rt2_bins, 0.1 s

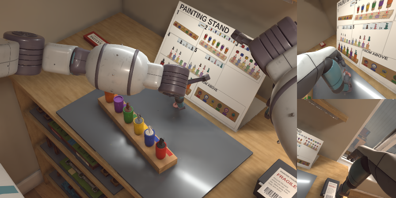R 705 -207 400, 12 1 -99, 99 -10 12, 119, tips 21 -14 152, 30 130 154, 6 130 155. L 766 211 40, 20 -5 -98, -39 -92 -3, 20, tips 24 -30 133, 26 -87 135, 9 -54 93. Camera 55 -473 997, 46 55 -70, 76 -64 0

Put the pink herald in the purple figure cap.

0 128 128 128 128 128 128 0 128 128 128 128 128 128 128 128 128 128 128 122 128 128 128 212 128 128 128 128 128 128 128 128 128
